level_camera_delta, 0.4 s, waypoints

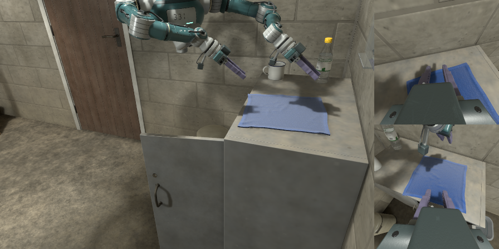R 197 374 1051, 74 67 -8, -11 0 -99, 30. L 466 375 993, 66 64 -40, -52 0 -85, 30. Camera 1435, -3 49 87, 100 7 0

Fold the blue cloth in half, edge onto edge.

R506593500 L506589495500499500500
